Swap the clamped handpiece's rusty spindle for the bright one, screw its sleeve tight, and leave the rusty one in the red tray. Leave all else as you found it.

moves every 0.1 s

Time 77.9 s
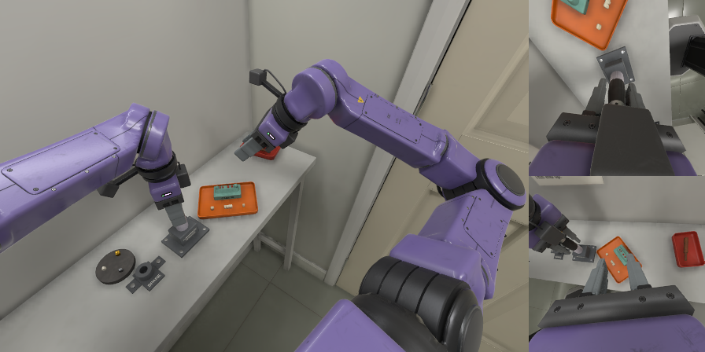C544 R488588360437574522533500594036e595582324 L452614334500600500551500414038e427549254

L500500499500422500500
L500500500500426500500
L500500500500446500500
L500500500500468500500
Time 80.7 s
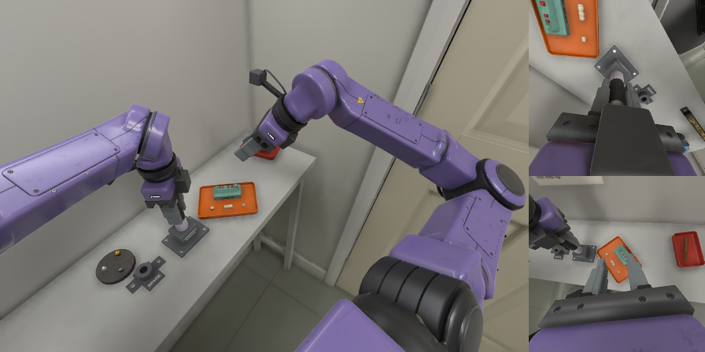C544 R488588360437574522533500594036e595582324 L452614334500600500498500400027e426549254

L500501500500537500500
L500501500500537500500
L500501500500538500500
L500501499500538500500e501499500
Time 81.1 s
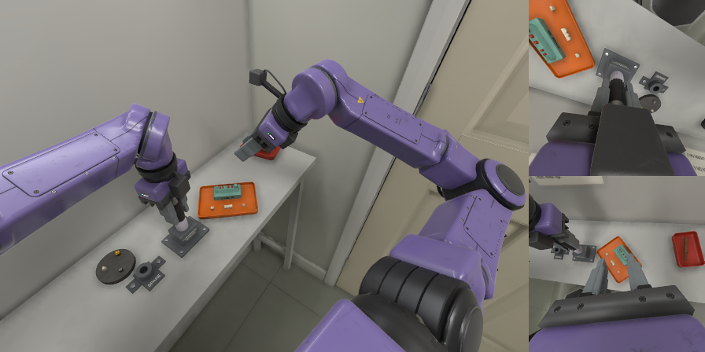C544 R488588360437574522533500594036e595582324 L452614334500600500459500409027e426550254

L500501499500537500500
L500501499500537500500
L500501499500537500500
L500501499500538500500
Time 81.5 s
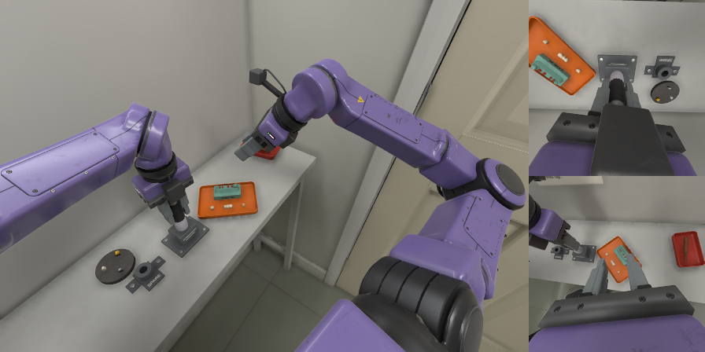C544 R488588360437574522533500594036e595582324 L452614334500600500427500431028e426550254

L500501499500538500500
L500500500500499500500
hold
hold
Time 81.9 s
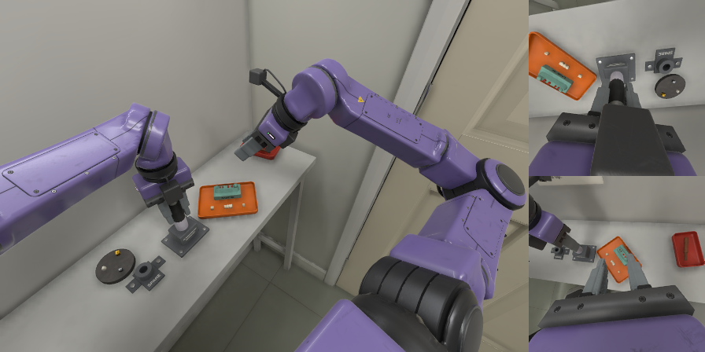C544 R488588360437574522533500594036e595582324 L452614334500600500423500437028e426550255

hold
hold
L499500500500519500500
L499500500500537500500
